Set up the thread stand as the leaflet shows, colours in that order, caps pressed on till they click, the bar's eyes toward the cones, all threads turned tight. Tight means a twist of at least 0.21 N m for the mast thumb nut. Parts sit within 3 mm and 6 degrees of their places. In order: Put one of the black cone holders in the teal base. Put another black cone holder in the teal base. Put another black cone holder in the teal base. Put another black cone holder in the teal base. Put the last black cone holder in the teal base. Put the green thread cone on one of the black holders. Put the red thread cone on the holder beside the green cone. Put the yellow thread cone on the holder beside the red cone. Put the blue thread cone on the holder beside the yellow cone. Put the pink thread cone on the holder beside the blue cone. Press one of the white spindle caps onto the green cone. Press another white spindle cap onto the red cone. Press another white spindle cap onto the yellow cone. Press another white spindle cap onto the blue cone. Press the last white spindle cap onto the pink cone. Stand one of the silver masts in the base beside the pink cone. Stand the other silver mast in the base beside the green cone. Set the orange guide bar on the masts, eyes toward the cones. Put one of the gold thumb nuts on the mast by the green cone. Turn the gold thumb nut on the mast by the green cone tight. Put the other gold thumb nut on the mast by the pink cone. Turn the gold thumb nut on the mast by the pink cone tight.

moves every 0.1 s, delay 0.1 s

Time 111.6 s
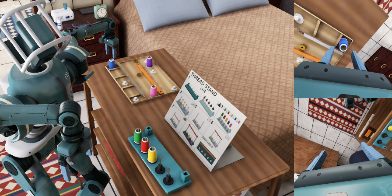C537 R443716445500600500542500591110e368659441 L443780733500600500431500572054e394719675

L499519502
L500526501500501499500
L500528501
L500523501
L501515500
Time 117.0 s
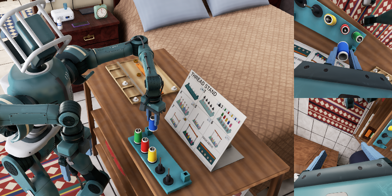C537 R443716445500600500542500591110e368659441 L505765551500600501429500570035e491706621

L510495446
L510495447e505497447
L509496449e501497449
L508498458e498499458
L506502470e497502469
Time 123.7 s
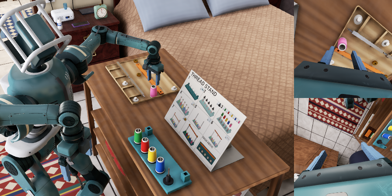C537 R443716445500600500542500591110e368659441 L507783659500600500431500573054e435715676

L501525499
L500527500500499499500
L500522499
L500514500
L500507500
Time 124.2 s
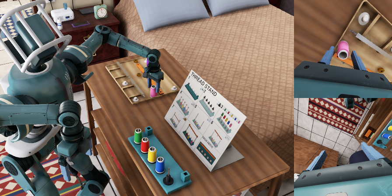C537 R443716445500600500542500591110e368659441 L508794659501600500431501572054e437715676

hold
hold
L500499500500500500477
hold
hold
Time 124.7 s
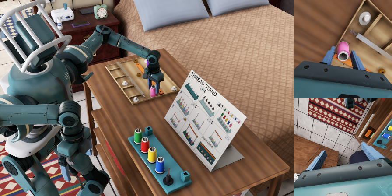C537 R443716445500600500542500591110e368659441 L508794659501600500431501572040e438715676

hold
hold
hold
L500500500500500500496
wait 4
L500492500
L500482500
L500470497e492503502
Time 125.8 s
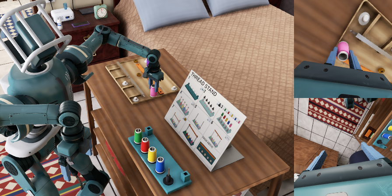C537 R443716445500600500542500591110e368659441 L508790659501600500431501572035e436714676

L501461491e495504501
L502463480e503503499
L503470468
L504481457
L504490449
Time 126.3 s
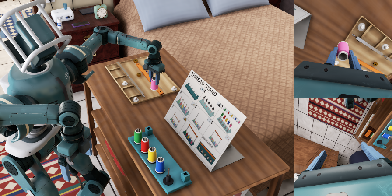C537 R443716445500600500542500591110e368659441 L509773645501600500431501572035e439715675

L504495446
L505495446500499500500
L505495446
L504496445
L504496445499499500500
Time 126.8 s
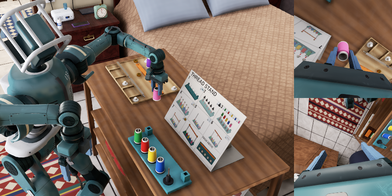C537 R443716445500600500542500591110e368659441 L511770615500600501430500571035e457712668

L504495446
L505495446
L505495446e534493468
L504495446e532491466
L505495446
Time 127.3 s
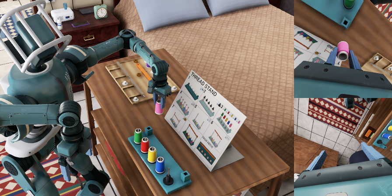C537 R443716445500600500542500591110e368659441 L513767585500600500429500571035e476709651

L504495447500499500500
L504495447
L504495446
L504495446e519494453
L504495446e515493452
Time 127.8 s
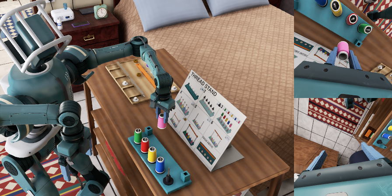C537 R443716445500600500542500591110e368659441 L515765555500600501429499570035e490707626

L505495446499499500500
L505495446
L504495447
L504495447500500499500
L504495446500499499500
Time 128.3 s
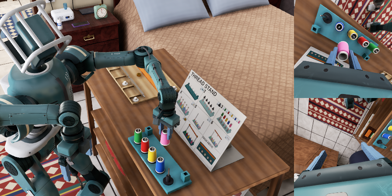C537 R443716445500600500542500591110e368659441 L518762525500600500428499569035e494706596

L504496447e491498443
L504497451e487499445
L504501461e486503455
L503508473e488506467
L503513486
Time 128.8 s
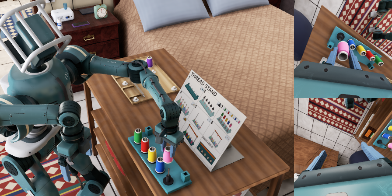C537 R443716445500600500542500591110e368659441 L519762501500600501427499569035e488707569

L502514495
L501510499
hold
hold
hold
hold
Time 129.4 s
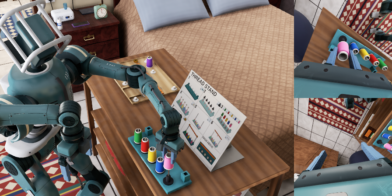C537 R443716445500600500542500591110e368659441 L520766500500600500427500569035e487709567

L500510500
L501521500500500499500
L501528500
L500529500
L499525500
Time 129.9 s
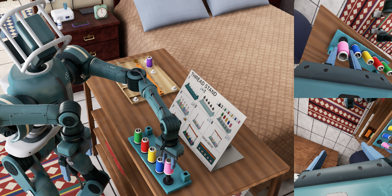C537 R443716445500600500542500591110e368659441 L520777500501600500427501569035e487715567

L500518500
L501515500
L500516500
L500515500
L500513500
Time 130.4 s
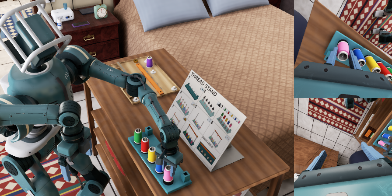C537 R443716445500600500542500591110e368659441 L520786499501600500427501569035e486720566

L500508500
hold
hold
L499500500500500500519
hold
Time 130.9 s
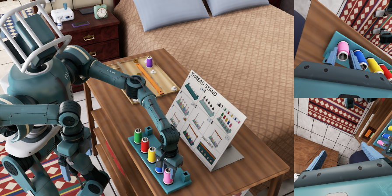C537 R443716445500600500542500591110e368659441 L520788499501600500427501569040e486722566

hold
hold
L501498500
L501492500
L500483501e503487504
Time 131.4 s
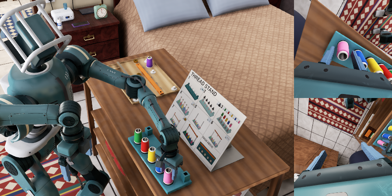C537 R443716445500600500542500591110e368659441 L520787499501600500427501569054e486721566

L499471505
L497464510500500500474
L494469522
L491478535500502501500
L489490545e514489552
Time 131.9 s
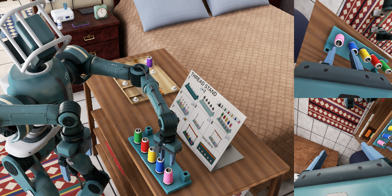C537 R443716445500600500542500591110e368659441 L517772509501600500428501570034e492711580

L487498550500502501500e510492556
L486502553500502501500e506497556
L486503554500502500500e501498557
L486503553500502500500
L486503553501503501500
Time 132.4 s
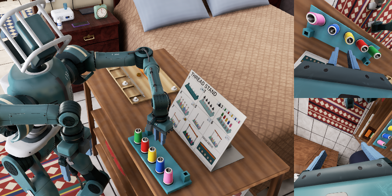C537 R443716445500600500542500591110e368659441 L510772538502600499431502572028e494709612

L487504554
L489504554501502501500
L491503554500503501500
L493503554
L496503554501502500500e473500546
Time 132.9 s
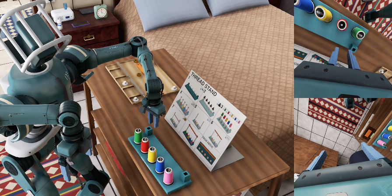C537 R443716445500600500542500591110e368659441 L504773570501600499434501576028e484710640

L498503554501503500500e470500543
L501502554e468503539
L504502554501502501500
L507503554501503501500
L509503554
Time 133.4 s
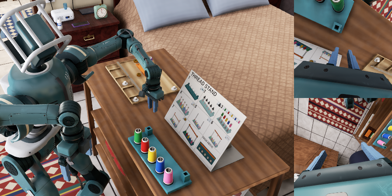C537 R443716445500600500542500591110e368659441 L506775597500600500438500579028e466712661

L512502553500502500500
L514502552500503500500
L516503552
L519503551501502500500
L521502549501503500500
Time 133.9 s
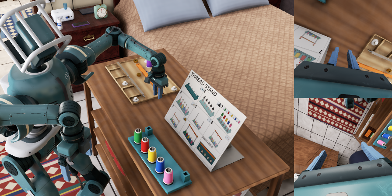C537 R443716445500600500542500591110e368659441 L514776626500600500441500581028e453713670

L523502549
L523503549500502500500
L523503548500502500500
L524502548501502500500
L524502548501503500500
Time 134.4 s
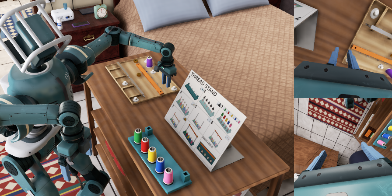C537 R443716445500600500542500591110e368659441 L527777654500600500444500583028e454713669

L523503547
L522505543500502499500
L518512533501502499500
Re499500500 L512518522e518501487
L506519511501501500500
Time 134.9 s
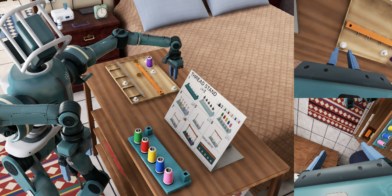C537 R443716445500600500542500591110e368659441 L537783674500600500447500585028e464714663

L503515504
L501510500
hold
L500500500
hold
hold
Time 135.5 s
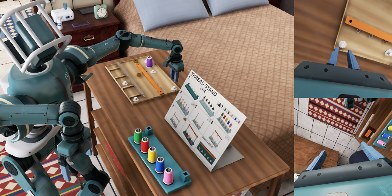C537 R443716445500600500542500591110e368659441 L538787675500600500448500585028e466715661

hold
L501509500
L501519501499500499500
L501526501
L501528501
L500523500
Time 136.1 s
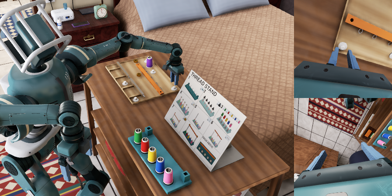C537 R443716445500600500542500591110e368659441 L538798676501600500448501585028e469718659

L500516500
L500508500
hold
hold
L500499500500500500472
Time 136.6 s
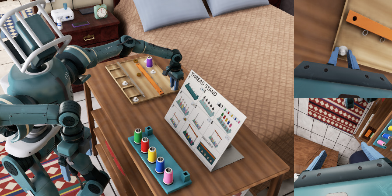C537 R443716445500600500542500591110e368659441 L538802676501600499448501585028e470720657

hold
hold
hold
hold
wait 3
L500492500
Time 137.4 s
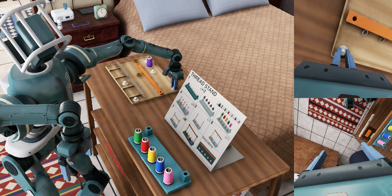C537 R443716445500600500542500591110e368659441 L538802676501600499448501585015e470720657

L499482498
L494473492
L489468485
L481472475
L473481466500499501500
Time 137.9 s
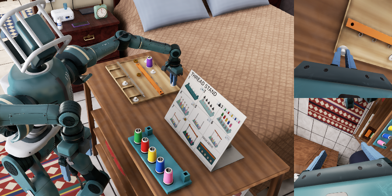C537 R443716445500600500542500591110e368659441 L535789671501600500448501585015e459714666

L469488460
L468492458
L468493457499499500500
L468493456e482502507
Re500502500 L469493455e487504505
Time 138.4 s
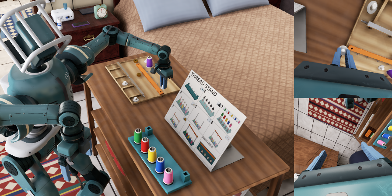C537 R443716445500600500542500591110e368660441 L517783649501600500446501584015e446714673

L471492455
L473492454
L475493452500499501500
L478493450
L479493450
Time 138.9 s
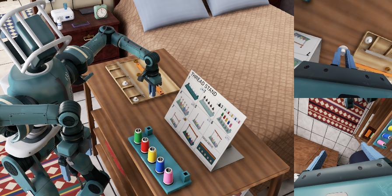C537 R443716445500600500542500591110e368660441 L502778623501600501445500584015e447714673

L482493450
L484492449499499501500
L487492448e535496480
Re500497500 L488493448e538493473
L489493448e539493468
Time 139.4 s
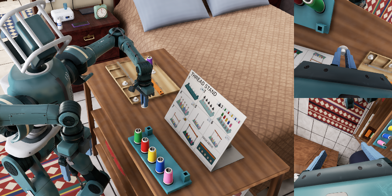C537 R443716445500600500542500591110e368659441 L493774595500600500445500583015e465712662

L490492448e539495463
L491492448499499500500e536494461
L491493451e532494458
L493496460e524496465
L495501472e516499472
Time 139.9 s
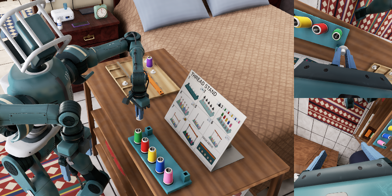C537 R443716445500600500542500591110e368659441 L488770567500600500444500583015e483709641

L497507484e509502483
L498511493
L500508498
hold
hold
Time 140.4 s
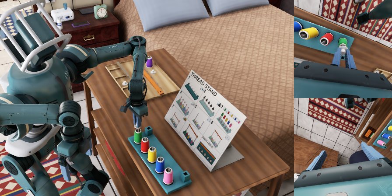C537 R443716445500600500542500591110e368658441 L487773561500600499444500583015e486710636

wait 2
L500502500
L500504501
L500505501
L501506501
L501506501
